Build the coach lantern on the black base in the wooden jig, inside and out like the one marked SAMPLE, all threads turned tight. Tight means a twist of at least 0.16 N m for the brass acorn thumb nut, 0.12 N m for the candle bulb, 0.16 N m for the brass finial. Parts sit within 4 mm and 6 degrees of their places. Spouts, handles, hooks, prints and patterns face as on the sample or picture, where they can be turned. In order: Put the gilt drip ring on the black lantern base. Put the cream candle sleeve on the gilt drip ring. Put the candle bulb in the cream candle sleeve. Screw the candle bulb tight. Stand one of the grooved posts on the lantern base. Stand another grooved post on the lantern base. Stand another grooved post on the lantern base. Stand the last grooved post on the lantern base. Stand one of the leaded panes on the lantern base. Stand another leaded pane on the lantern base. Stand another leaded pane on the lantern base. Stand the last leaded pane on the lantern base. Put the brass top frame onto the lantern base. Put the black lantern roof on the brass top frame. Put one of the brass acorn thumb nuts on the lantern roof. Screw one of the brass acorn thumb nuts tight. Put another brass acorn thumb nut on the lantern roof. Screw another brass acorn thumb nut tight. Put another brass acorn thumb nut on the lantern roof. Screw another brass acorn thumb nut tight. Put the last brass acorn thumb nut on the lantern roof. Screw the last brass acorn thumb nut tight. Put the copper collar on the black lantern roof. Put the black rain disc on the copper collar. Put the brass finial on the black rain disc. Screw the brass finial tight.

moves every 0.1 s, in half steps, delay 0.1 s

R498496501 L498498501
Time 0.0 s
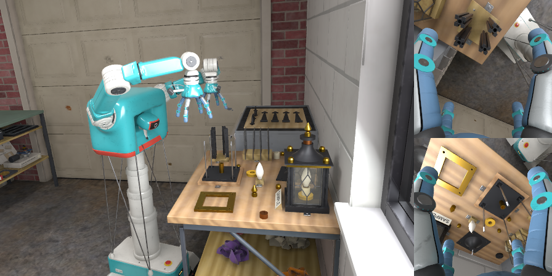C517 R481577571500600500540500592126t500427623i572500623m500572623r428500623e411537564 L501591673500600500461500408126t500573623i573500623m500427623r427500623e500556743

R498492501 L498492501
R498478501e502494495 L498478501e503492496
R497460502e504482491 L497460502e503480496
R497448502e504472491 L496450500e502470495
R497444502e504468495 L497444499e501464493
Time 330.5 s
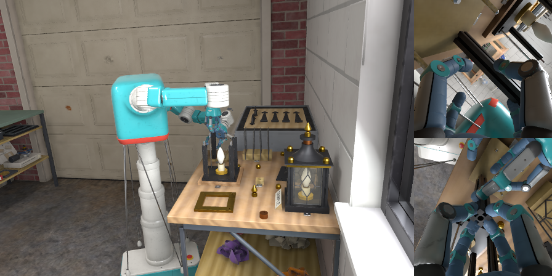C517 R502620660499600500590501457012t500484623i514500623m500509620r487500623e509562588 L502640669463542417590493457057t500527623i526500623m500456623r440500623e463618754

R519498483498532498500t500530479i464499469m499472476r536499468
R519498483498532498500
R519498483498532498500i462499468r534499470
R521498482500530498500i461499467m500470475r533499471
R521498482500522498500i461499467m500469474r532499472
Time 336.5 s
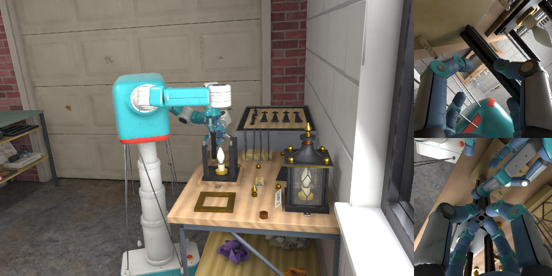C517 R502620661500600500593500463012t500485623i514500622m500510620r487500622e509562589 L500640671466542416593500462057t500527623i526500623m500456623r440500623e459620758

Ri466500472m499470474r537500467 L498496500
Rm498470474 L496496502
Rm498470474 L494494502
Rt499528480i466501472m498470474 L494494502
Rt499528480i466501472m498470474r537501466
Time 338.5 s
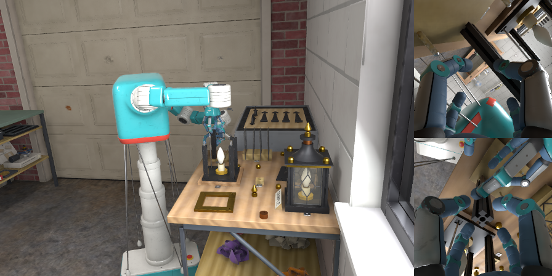C517 R501620661500600500593500463054t500470623i525500623m500538623r475500623e509562590 L499639671466542416593500462057t500527623i526500623m500456623r440500623e459620759

R479496506
R477496508
R481498507
R488498503
hold
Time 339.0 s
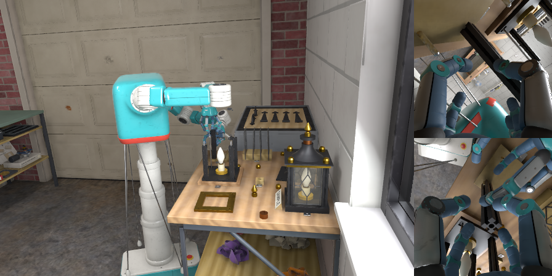C517 R497619662500600500593500463055t500470623i525500623m500539623r475500623e509562592 L499639671466542416593500462057t500527623i526500623m500456623r441500623e459620759

hold
hold
Ri493500501m500497500r507500501
hold
Ri493500501r507500501
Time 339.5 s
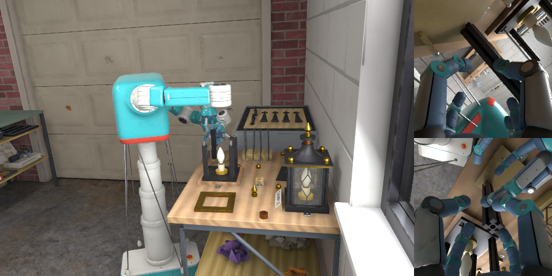C517 R497619662500600500593500463054t500470623i523500623m500538623r477500624e509562592 L499639671466542416593500462057t500527623i526500623m500456623r441500623e459620759

Ri493500500r507500500
Ri493500500r507500500
Ri493500500r507500500
Ri492500499r508500499
Ri493500499r508500499
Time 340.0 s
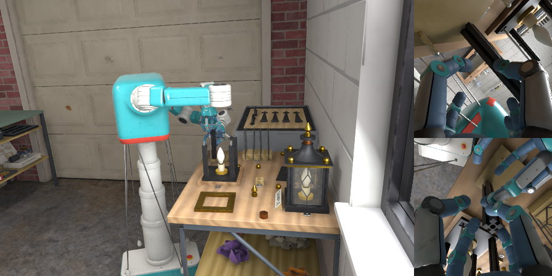C517 R497619662500600500593500463053t500470623i513500624m500536623r487500624e509562592 L499639671466542416593500462057t500527623i526500623m500456623r441500623e459620759

hold
Rr503500499
hold
hold
L498494498498500502500
L498492496494500504500
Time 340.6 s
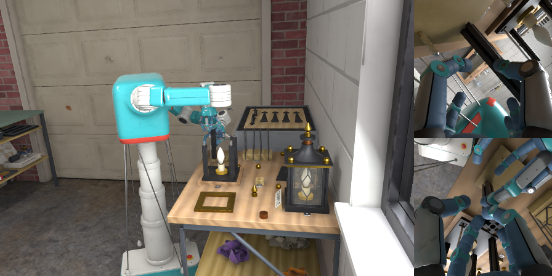C517 R497619662500600500593500463053t500470623i507500623m500536623r493500623e509562592 L499639671466542416593500462057t500527623i526500623m500456623r441500623e459620759

L498492494492500503500
L498494494492500503500
L498494498494500502500
hold
hold
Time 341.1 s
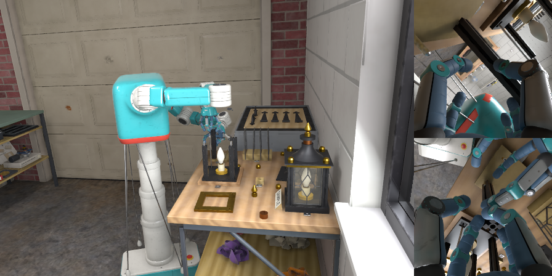C517 R497619662500600500593500463053t500470623i507500623m500536623r493500623e509562592 L499638670465536414593500462057t500527623i526500623m500456623r441500623e458621757

hold
R504498498 L502498496
R508498497 L508498495
R510496495 L510496495
R513496493 L510496495
R517498493r500500501 L513498493
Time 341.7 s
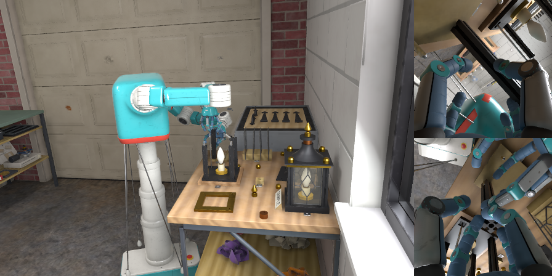C517 R498619662500600500593500464053t500470623i507500623m500536623r493500623e509562591 L500638670464536414592500462057t500527623i526500623m500456623r441500623e459620756

R521498492i499500499 L517498493
R525498490i498500499 L521498494
R529498488 L525498492
R533498486i497500499 L527498490
R537498485 L531498488
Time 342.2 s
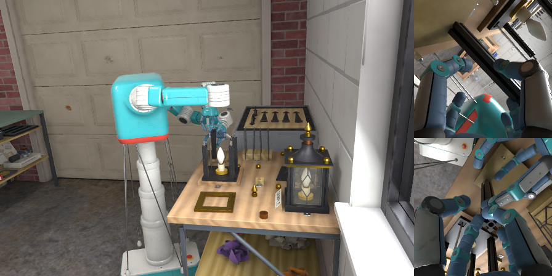C517 R498619662499600500593501464053t500470623i507500623m500536623r494500624e509562590 L501638669463536414592498460057t500527623i526500623m500456623r441500623e461619754

R541498483 L535498487
R546500481498502496500i499500499r499500499 L537498487
L537498487
Ri498500498r497500499
R546498481i497500498r498500499
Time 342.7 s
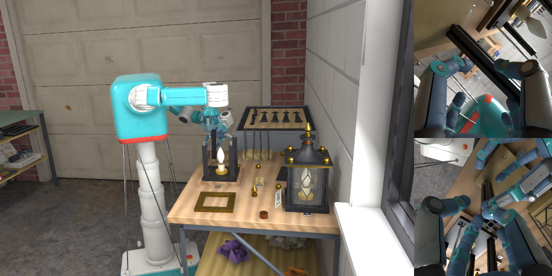C517 R498619662498600500594502465053t500470623i507500623m500536623r494500623e509562589 L502638669463536414591495458057t500527623i526500623m500456623r442500623e462618752

hold
R546498481i497500499r498500500
L535498487
L537498487
R548498479
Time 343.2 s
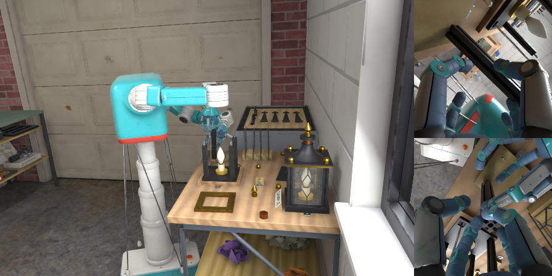C517 R498619662498600500594502465053t500470623i507500623m500536623r493500622e509562589 L502638669463536414591494458057t500527623i526500623m500456623r442500623e462618752

L537498487
hold
L537498487
hold
hold
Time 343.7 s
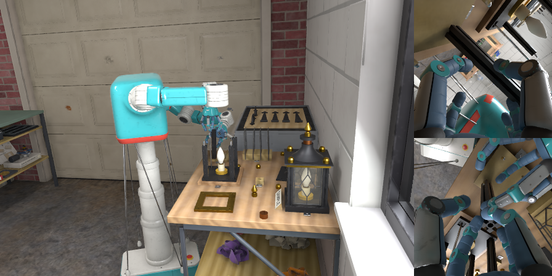C517 R499619662498600501594502465053t500470623i506500623m500536623r492500622e509563589 L502638669462536415590494458057t500527623i526500623m500456623r442500623e462618752

R546498477498504494500 L537498485
R546498475498508494500 Lr499500500
R546498475 L535498483r499500500
R546498475496508496500i499500500r501500502 Lr499500500
Ri499500500r503500501 Lr499500500
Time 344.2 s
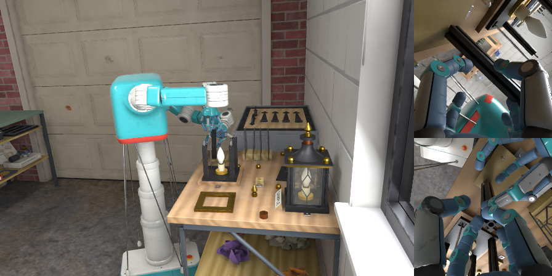C517 R498619662498600501593502463053t500470623i507500623m500536623r493500622e509562588 L502638668462536414590493458057t500527623i526500623m500456623r442500623e463618752

Rr504500500 Lr499500500
R546500477i497500498r501500501 Lr499500500
Ri495500497r499500501 Lr499500500
Ri493500495r497500500
R548500481498502494500 L537498485
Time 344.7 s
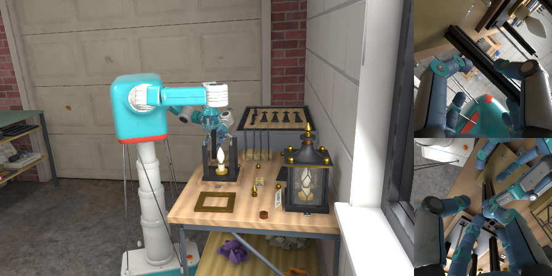C517 R498619661497600500593502462053t500470623i509500624m500536623r496500623e509562588 L502638668463535414590494458057t500527623i526500623m500456623r442500623e462618752

R549500484498496494500 L539498487
R551500486498494494500 L539498489
R551500488498494494500i498500500 L539498491
Ri498500501
Ri497500501 L539498491
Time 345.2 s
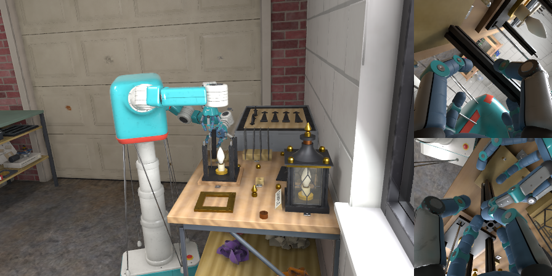C517 R499619662498600500595502468053t500470623i506500622m500536623r492500623e509562589 L502638668463536414590493458057t500527623i526500623m500456623r442500623e463618752

Ri498500501r502500499
Ri499500500r503500499
Ri500500499r504500498 Lr499500500
R550502482498506494500 L539498489r499500500
R548502478498510494500e497486486 L537498487r499500500
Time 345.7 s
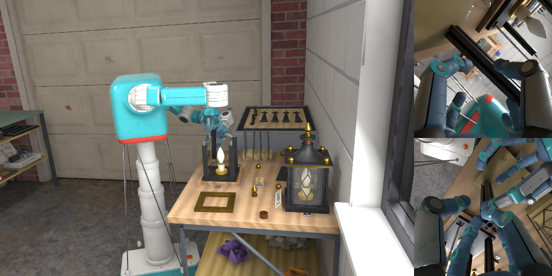C517 R499619662497600500595503468053t500470623i506500624m500536623r492500624e509562589 L502638668462536415590494458057t500527623i526500623m500456623r442500623e463618752

R546500475498512494500 L537500485r500500499
R546500475498512494500i500500499r501500500 L535500483r499500500
R546500475 Lr500500501
Ri498500498r498500500 L537498483r500500501
Ri496500497r497500501
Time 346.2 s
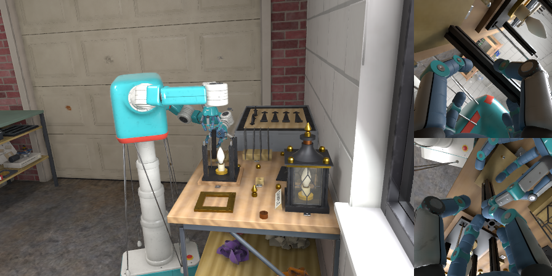C517 R498619661498600501592503462053t500470623i508500624m500536623r495500623e509561588 L502638668463536414590493458057t500527623i526500623m500456623r442500623e463617752

Ri494500497r495500501
Ri493500497r494500502
R548500481496502494500 L537498485
R549500484496498494500 L537498487
R549500486498494496500 L539498489
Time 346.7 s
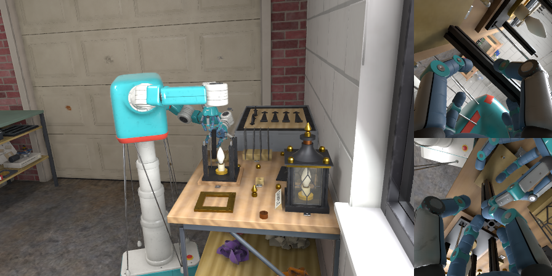C517 R499619661498600501593502463053t500470623i507500623m500536623r494500623e509561588 L502638668462535414590493458057t500527623i526500623m500456623r442500623e463617752

R551500486498494496500i500500501r501500500 L539498491
Ri501500501r502500500
Ri503500501r504500500
Rr505500499
Rr506500499 L539500491
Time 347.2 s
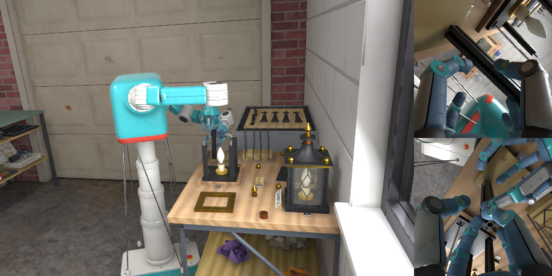C517 R499619662497600500595503468053t500470623i507500624m500536623r492500624e509561589 L502637668462536415590494458057t500527623i526500623m500456623r442500624e463617752

Rr505500497
R549504484499504492500 L539500489
R550504482499510492500 L539498485
R550504478498512494500 L539498483
R550504478498512494500 L540498481
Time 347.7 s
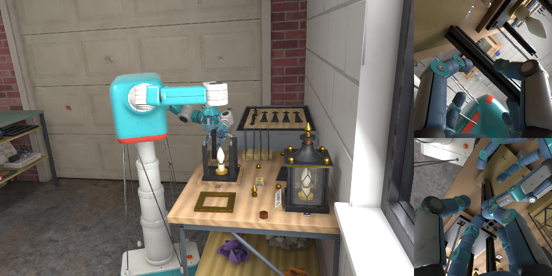C517 R499619661498600500594502465053t500470623i508500624m500536623r494500623e509561589 L502638668462536415590493457057t500527623i526500623m500456623r442500624e463617752

R550504478i497500499r498500500
Ri495500498r496500500
Ri494500498r495500500
Ri493500497r495500500 L537500483
Ri493500497r495500501
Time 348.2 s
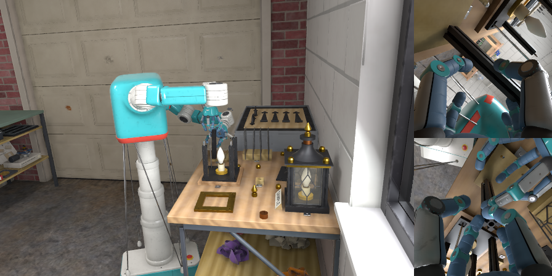C517 R499619661498600501593502462053t500470623i507500623m500536623r493500622e509561588 L502637668462536415590493457057t500527623i526500623m500456623r442500624e463617751

R550502478496502496500r496500502 L539500485
R550502480496498496500 L541498487
R552502482498494494500 L541498489
R551504484498494494500i502500500r503500501
Ri504500500r506500499 L541500491
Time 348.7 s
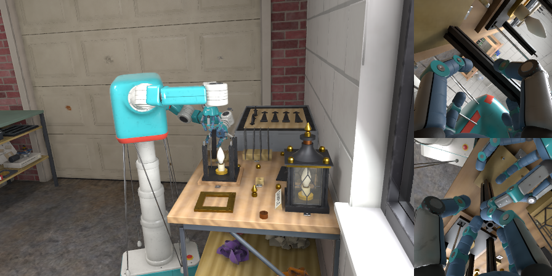C517 R499619662498600501594503466053t500470623i505500623m500536623r491500623e509561589 L502637668462536415590493457057t500527623i526500623m500456623r442500624e463617752

R552504482496500494500i505500500r507500499
R551504484498500494500i505500501r508500498
hold
R553504486i501500502r505500497 L541498489
R551504484498506494500 L539498487
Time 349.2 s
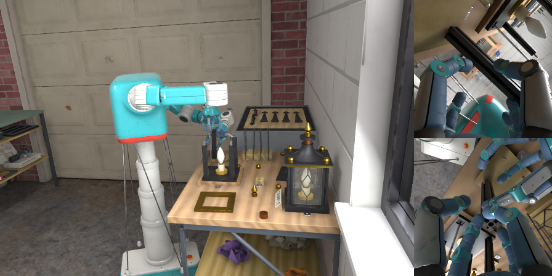C517 R499619661497600500595503468053t500470623i509500623m500536623r495500624e509561589 L502638668462536415590493457057t500527623i526500623m500456623r442500624e463617752

R552504482498510494500 L539500485
R550504480498512494500 L539500483
R548504478498514494500i498500499r498500499 L538498481
R548504478i496500498r496500499
R548504478498506494500i494500497r494500500
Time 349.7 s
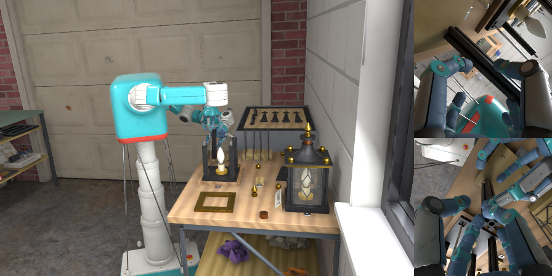C517 R499619661497600500593503462053t500470623i509500624m500536623r495500623e509562588 L503637668462536415590493457057t500527623i526500623m500456623r442500624e463617751

Ri493500496
Ri492500496r495500502
Ri491500495r495500503
R550502478496500494500 L539500485
R550502480496496494500 L541500487
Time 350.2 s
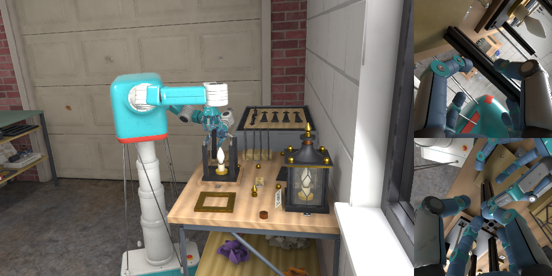C517 R499619661498600501593503462053t500470623i508500623m500536623r493500622e509562588 L503637668462536414590493457057t500527623i526500623m500456623r442500624e463617751

R551502484496494496500i499500500r501500501 L541500489
R549504486498494496500i501500501r502500501
R549504486498498494500i502500501r505500500 L539498491
hold
Rr505500499
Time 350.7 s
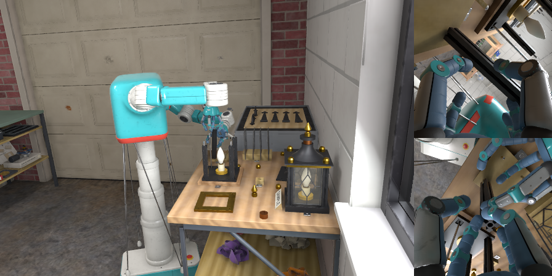C517 R499619661497600500595503468053t500470623i507500623m500536623r493500624e509561589 L503637668462536415590493458057t500527623i526500623m500456623r441500624e463616751

Rr505500498
R549506486 L539500489
R549506484498506494500 L539500487
R550506482498510494500 L539500485
R550506478498512494500 L539498483
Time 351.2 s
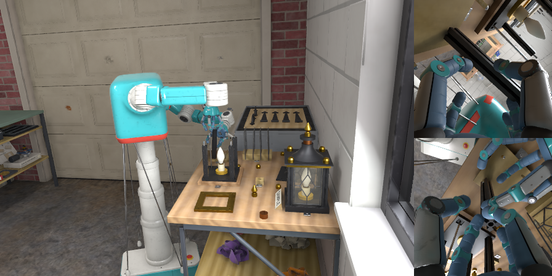C517 R499619661497600500594503467053t500470623i508500624m500536623r494500624e509561589 L503638668462536415590493457057t500527623i526500623m500456623r441500624e463616751

R548504478498512494500i498500499r499500499 L538498481
R525504486i497500499r494500500
R525504486498504494500i496500498r493500500
Ri495500498r492500500
Ri494500498r493500501
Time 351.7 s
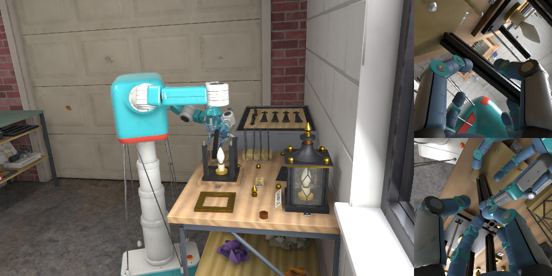C517 R502619660499600500592501461052t500470623i508500623m500536623r493500622e508561587 L505637667463535414591496459058t500527623i526500623m500456623r441500623e464616750

Rr496500502
R529504484 L523500492510492507500
R531504482498500498500i500500499r507500499 L522500496514492505500
R535506483r507500499 L522498498516492503500r501500500
R539506483496500496500i500500498r507500499 L522498496516492503500r501500500
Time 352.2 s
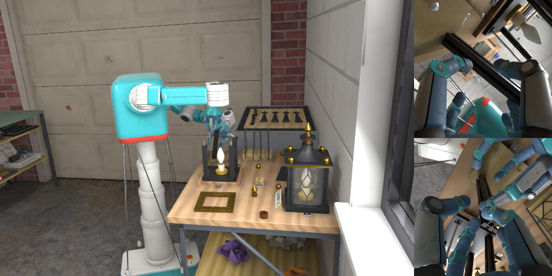C517 R503619660498600501593502463052t500470623i507500624m500536623r488500624e508561587 L505637667464538415591496459058t500527623i526500623m500456623r440500623e464615751

R543506483i498500498r507500499 L522500498514492503500
R545506483498502494500i496500498r508500498 L522502498514494505500
R547504483498502494500i494500498r510500497 L522502496
hold
hold
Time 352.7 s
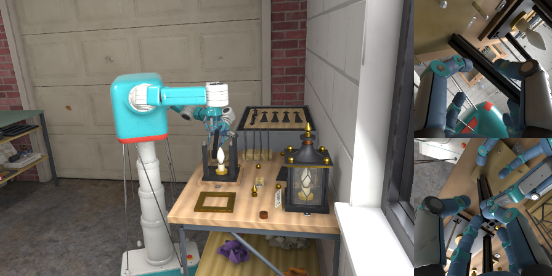C517 R503619660497600501594503466052t500470623i509500623m500536623r491500625e508561587 L506637669465546418591497460058t500527623i526500623m500456623r439500623e466613753

hold
R547506483496508494500i497500499r499500499 L523502492
R548506481496510494500i495500498r496500499 L525502490
R548506479499512492500i494500498r493500500 L527500488r501500500
R548506478i493500497r497500499 L529500486
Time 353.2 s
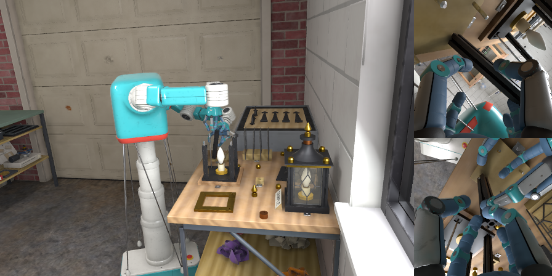C517 R503619660497600500594503465052t500470623i508500624m500536623r490500625e508561587 L506637669465546418591497459058t500527623i526500623m500456623r439500623e466613753

R548506476496510494500i493500497r503500497
Ri492500496r507500496
hold
R548506476497506492500i491500495
Ri490500494
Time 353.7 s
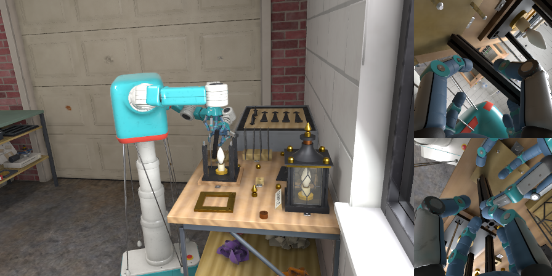C517 R503619660496600501593504462052t500470623i508500624m500536623r489500623e508562586 L506637668465546419591496458058t500527623i526500623m500456623r440500623e467613752

R548506478
R548506480494502494500 L531502488
R550506482494498494500i490500493 L533502490
R549506484497496492500i490500493 L537500491
R551506486497496492500 L539500491
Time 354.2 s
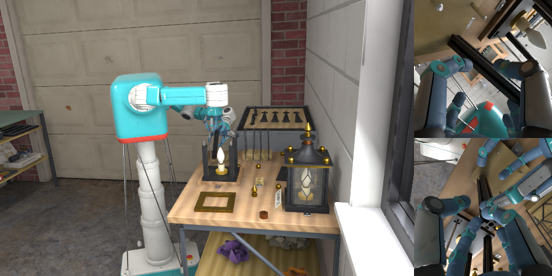C517 R503619660497600501594503465052t500470623i507500623m500536623r489500623e508562587 L506637668464546419591496458058t500527623i526500623m500456623r439500623e467613752

Ri500500501 L539500491505488508500
Lr501500500
R549504486498504494500i501500502
hold
R549506484i502500501 Lr501500500
